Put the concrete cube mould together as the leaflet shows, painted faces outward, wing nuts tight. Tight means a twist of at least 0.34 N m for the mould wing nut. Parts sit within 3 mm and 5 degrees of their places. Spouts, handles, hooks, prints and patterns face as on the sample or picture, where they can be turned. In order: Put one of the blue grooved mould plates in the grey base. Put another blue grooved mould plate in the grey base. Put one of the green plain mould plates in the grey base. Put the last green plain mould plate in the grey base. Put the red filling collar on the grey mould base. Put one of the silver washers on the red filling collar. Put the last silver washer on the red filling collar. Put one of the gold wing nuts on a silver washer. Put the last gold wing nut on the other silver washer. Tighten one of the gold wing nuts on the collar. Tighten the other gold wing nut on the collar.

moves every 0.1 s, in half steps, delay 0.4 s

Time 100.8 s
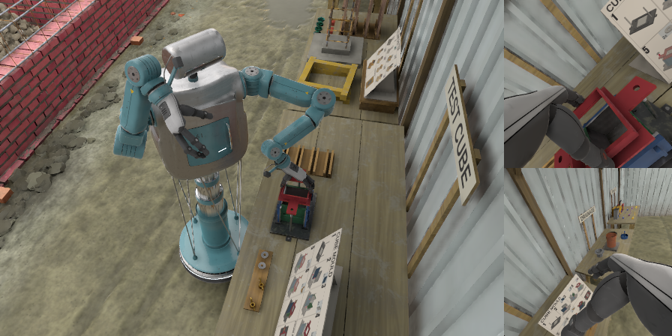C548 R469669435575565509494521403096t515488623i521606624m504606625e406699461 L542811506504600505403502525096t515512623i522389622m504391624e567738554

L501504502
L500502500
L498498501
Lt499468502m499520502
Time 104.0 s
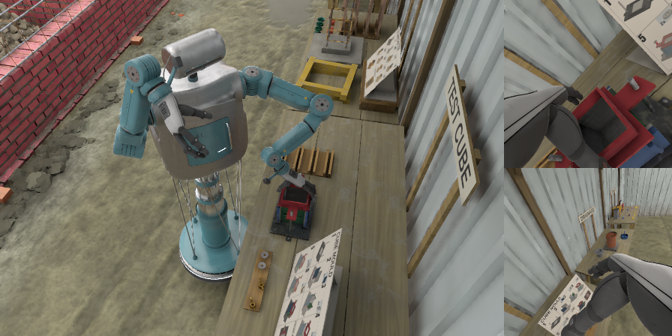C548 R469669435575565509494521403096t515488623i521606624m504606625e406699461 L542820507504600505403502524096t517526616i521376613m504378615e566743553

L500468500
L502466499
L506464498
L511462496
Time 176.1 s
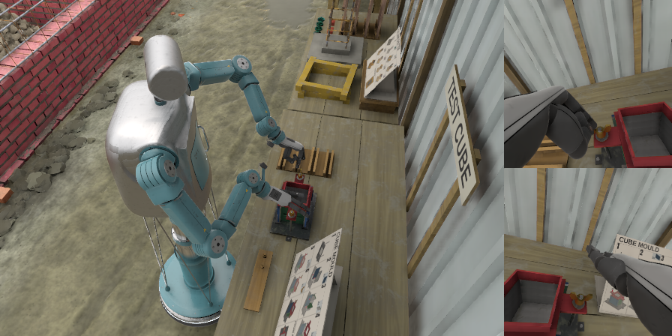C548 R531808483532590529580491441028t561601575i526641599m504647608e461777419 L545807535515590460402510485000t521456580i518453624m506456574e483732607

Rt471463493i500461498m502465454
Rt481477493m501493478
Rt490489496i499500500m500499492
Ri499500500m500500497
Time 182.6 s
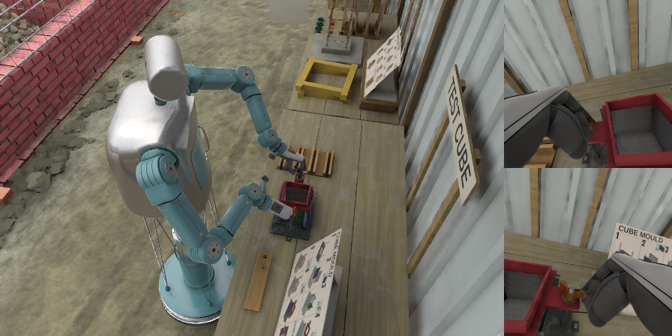C548 R532818476533590529580490441000t521544580i517552626m506544574e458777414 L545818528515590459402510485000t521456580i516445627m506456574e485739599

R543498515i500498500 L541506520i500503499
R544500498 L543502502i500502500
R538500481i500499500e518486492 L538500481i500500501
R529502467i500499500 L528500470i500501500
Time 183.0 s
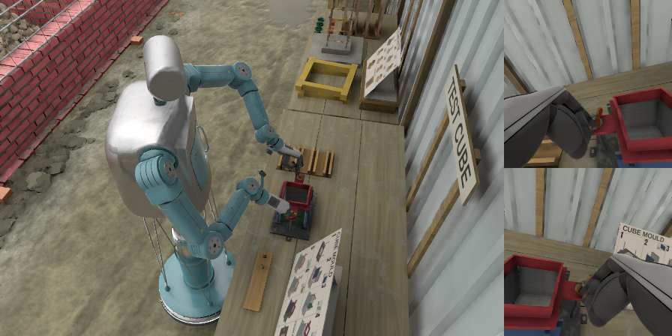C548 R531818483533590529580490441000t521544580i517550625m506544574e459779421 L544818535515590459402510486000t521456580i517450625m506456574e482738604

R513502458i499502501 L513500462i499497501
R495502455i499504501 L497500459i499498501e514502474
R479502463 L479500463i499497501
R470502472 L467500471i499497501
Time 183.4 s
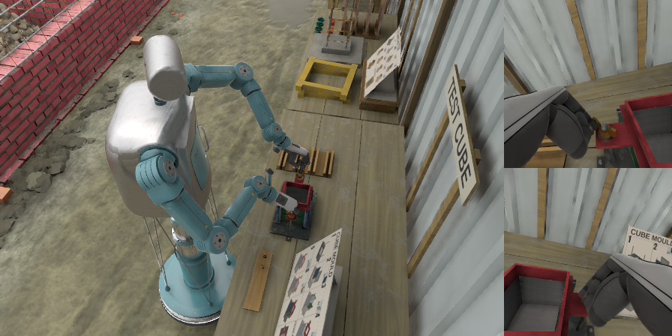C548 R539818484533590529580490441000t521544580i518545623m506544574e463777423 L552818537515590459402509485000t521456580i518456623m506456574e485737601

R465502489i499504501 L461502486
R463500504 L461502503
R468500519i499505501 L467500515i500502499
R477500527 L474500523i500503499
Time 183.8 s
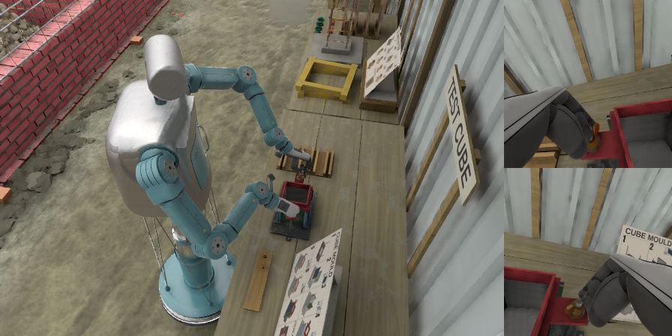C548 R539818476533590529580490441000t521544580i518545624m506544574e461776417 L552818529515590460402510485000t521456580i517453624m506456574e487738596

R487498530e506506519 L485500530i500503499
R494498532e511504521 L494498534i501505499
R503496533 L503498533i501507498
R510496530 L509500533i500504499e496486512
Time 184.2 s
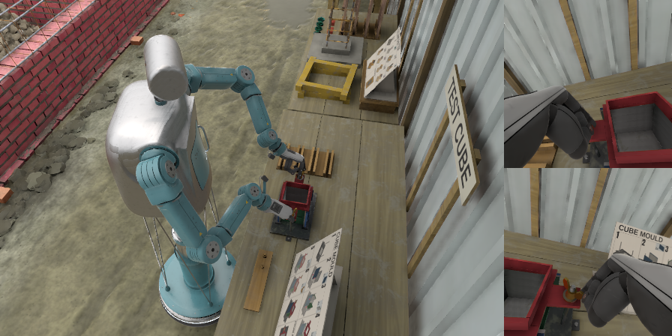C548 R532818476533590529580490441000t521544580i517548624m506544574e457778415 L545818529515590460402510485000t521456580i517449626m506456574e485739600

R519496525i500501500 L518498528i500501499
R525498517 L525500517
R524500509 L523500507
R522498501 L520500502i500499500
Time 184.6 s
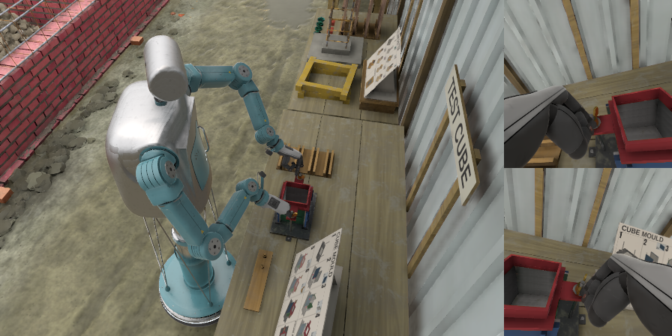C548 R531818482533590529580490440000t521544580i517550625m506544574e458779419 L543818534515590459401509486000t521456580i517453624m506456574e482738604

R518498498 L516500499
R516498497 L515500499
R513500496 L512498498i499496501
R511500496 L512498498
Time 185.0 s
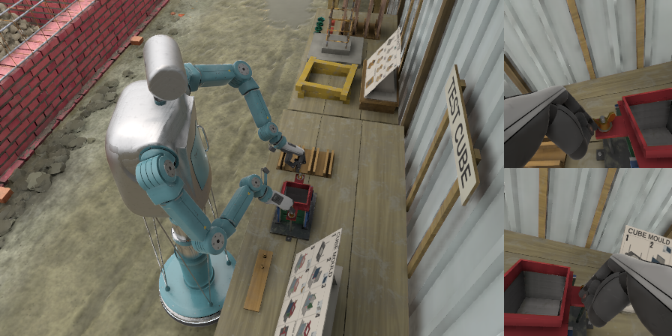C548 R534818486532590529580490441000t521544580i518546624m506544574e461778424 L547818538515590459402509485000t521457580i518457623m506456574e483737604

L510498499500500500500i499494502
hold
Ri498507502 Li498493503
Ri498508503 Li498492503
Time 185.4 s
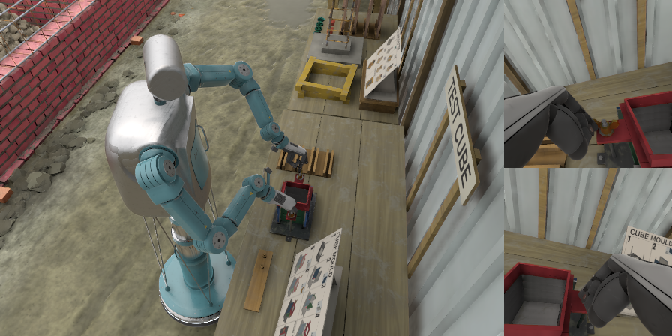C548 R537818485532590529580490441000t521543580i518544623m506544574e462778424 L549818538515590459402509485000t521457581i518458622m506456574e484737603

Ri498509503 L506500498
R509500495 L508500497i497488504
R513502494i498513504 L511500494i497487504
R516502492 L515500493i497486504
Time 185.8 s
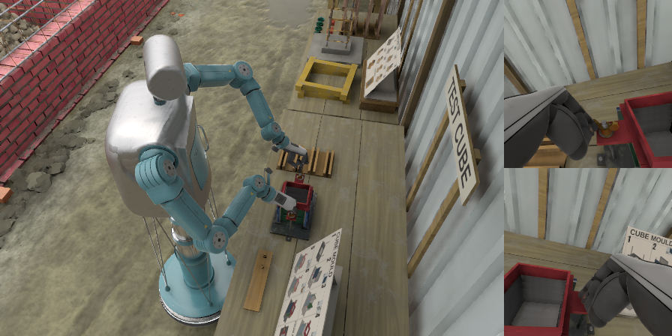C548 R537818485532590529580490441000t521543581i518544623m506544574e462778424 L550818538514590459401509485000t521457581i518458622m506456574e484736603

R516502490i497514504 L515500493i497486504
Ri497515504 L517500494i498488504
R512502492i497515504 Li497485504
Ri497515504 L513500494i497486504
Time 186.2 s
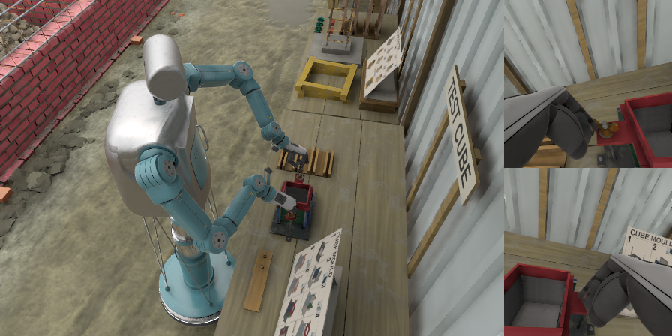C548 R537817485533590529580490441000t521544580i518543623m506544574e462778424 L550818538514590459401509485000t521456580i518457623m506456574e484736602

Li497482505
Ri497515504
Ri497516504 Li496482505
Ri497515504 Li496481506
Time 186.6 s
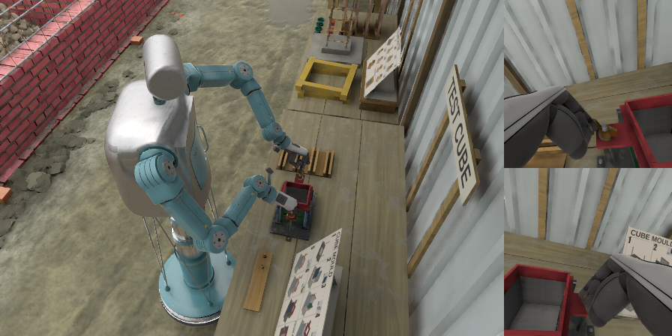C548 R538817485532590529580490441000t521544580i518546624m506544574e462777424 L551818537514590459401509485000t521456580i518458622m506456574e485736602

Li496480505
hold
R510504492i498513503 Li497484504
R501504497 L504498499
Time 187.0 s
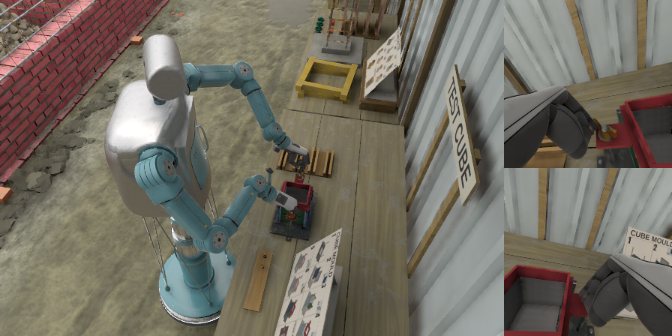C548 R538817485533590529580490441000t521544580i517546624m506544574e462777424 L551818537514590459401509485000t521456580i518456623m506456574e485736601

R493500504i497514504 L497496505
R491482505i497515504 L496486506
R492462501e510494492 L493470504i499494501
R480448490i498509502 L489456510i501505499e497464522
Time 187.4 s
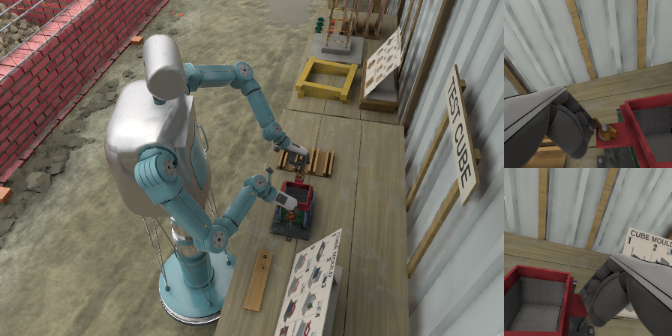C548 R538817485533590529580490441000t521544580i517547624m506544574e462777424 L551818537514590460401509485000t521456580i517453624m506456574e485736601

R460444482i499503500 L484450516i502512497
R442446473i501493499 L475452532i502511497
R430452469i501490498 L463456546i502510497
R428456467i501491498 L455458555i501504499
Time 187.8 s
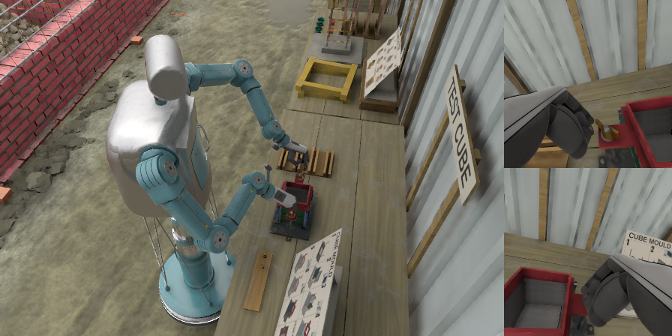C548 R536813486533590529580490441000t521544580i515559627m506544574e463777424 L550815539515590459402509485000t521456580i515438628m506456574e484734604

R431458470i501492498e477496463 L455460555i500503499
R443466475 L458462552i500501500
R455474479 L463466548i499500500
R470484487 L469474540i500499501e458472531
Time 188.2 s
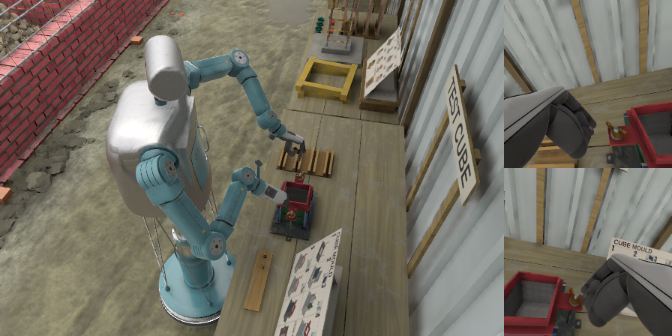C548 R525802481533590529580490441000t521544580i516556627m506544574e459777417 L545804545515590460402510485000t521456580i517451625m506456574e479727613

R483490493 L476480529e467480522
R492496496 L487486519
L493492511
hold
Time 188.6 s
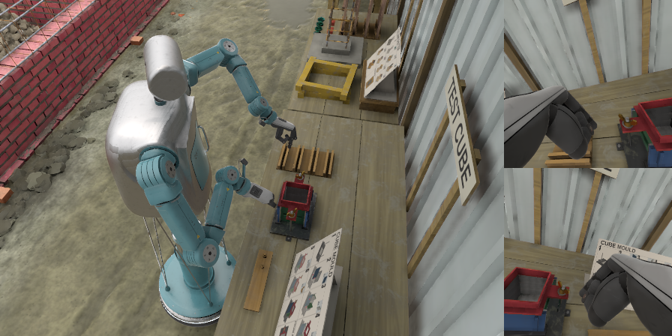C548 R513794476533590529580490441000t521544580i517548625m506544574e454777410 L536796556515590460402510485000t521456580i517453624m506456574e467721624

L498500501
hold
hold
Lt500500502i499497501m500501501
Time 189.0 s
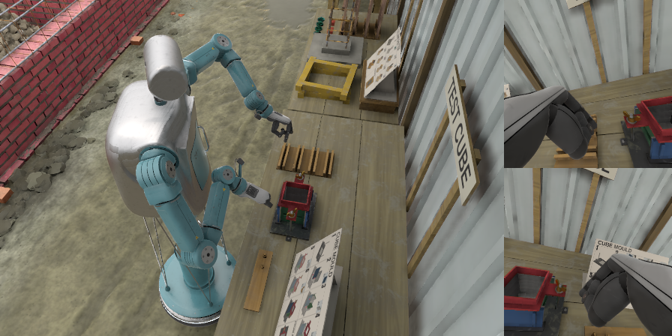C548 R510793475533590529580490441000t521544580i517548625m506544574e454777410 L532793561515590459402510485000t521456580i518452624m506456574e461718627

Lt499502518i499483504m500500512
Lt497519538i500467504m499490531
Lt496542540i503452499m498461546
Lt496552525i504463498m499441538
Lt498537507i504471495m500456519
Lt499520498m500474502
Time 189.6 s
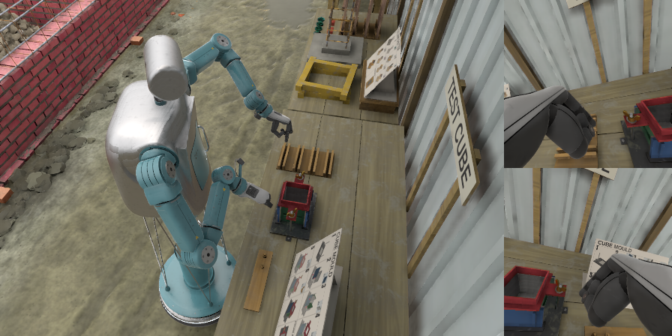C548 R510793475533590529580490441000t521544580i517548625m506544574e454777410 L532793561515590459402509485000t520456591i516442627m506457582e461718628

Lm500488499
hold
hold
hold
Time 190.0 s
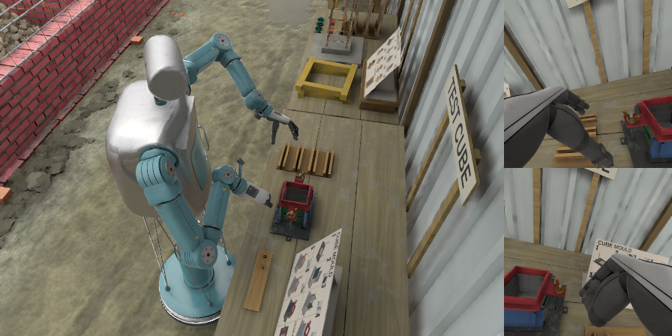C548 R510793475533590529580490441000t521544580i517548625m506544574e454777410 L532793561515590459402509485092t516508624i520399626m504403626e461718628

hold
hold
Rt500500508i499508502m500500504
Rt498492529i499527504m499501520
Rt495468542i501543503m498522542
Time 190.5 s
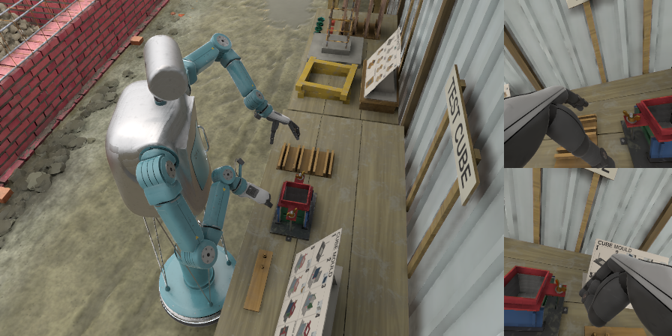C548 R510793475533590529580490441000t521544580i517548625m506544574e454777410 L532793561515590459402509485096t515512623i521396625m504394625e461718628

Rt495449534i502548499m498555545
Rt496454515i503530497m499553529
Rt498471501i504519496m500539509
Rt499488498m500519500
hold
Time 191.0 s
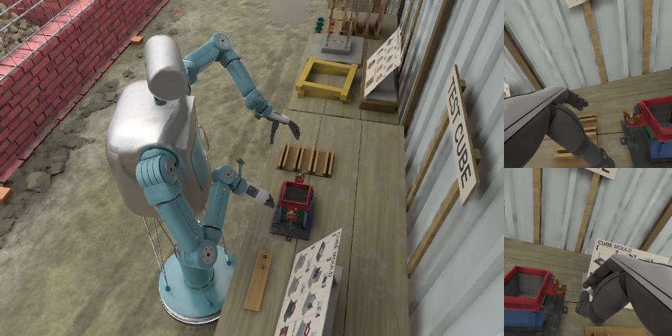C548 R510793475533590529580490441023t518528617i517578629m505553607e454777410 L532793561515590459402509485096t515512623i521396625m504394625e461718628

hold
hold
hold
hold
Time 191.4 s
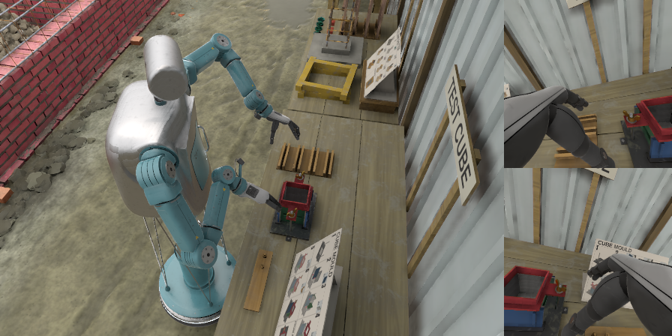C548 R510793475533590529580490441096t515489623i521603625m504604626e454777410 L532793561515590459402509485096t515512623i521396625m504394625e461718628

hold
hold
hold
hold
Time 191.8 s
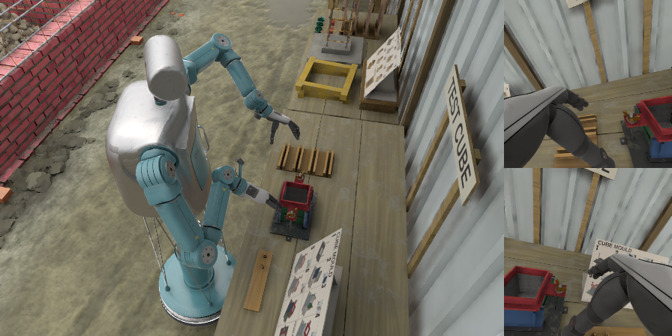C548 R510793475533590529580490441096t515488623i521605625m504606626e454777410 L532793561515590459402509485096t515512623i521396625m504394625e461718628

hold
hold
hold
hold
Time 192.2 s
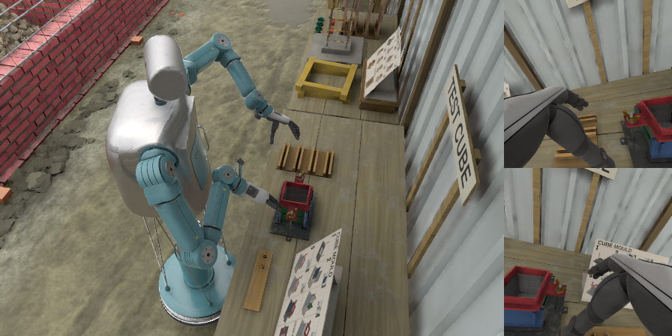C548 R510793475533590529580490441096t515488623i521605625m504606626e454777410 L532793561515590459402509485096t515512623i521396625m504394625e461718628

hold
hold
hold
hold
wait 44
done
